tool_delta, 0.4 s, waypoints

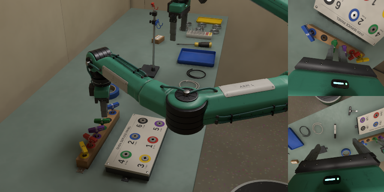R 136 434 1168, 0 100 0, -42 0 -91, 110. L -141 647 930, 1 100 0, 4 0 -100, 16. Camera 760, 0 53 85, 100 0 0

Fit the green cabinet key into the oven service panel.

R500500500500500500500 L486495534500500502508
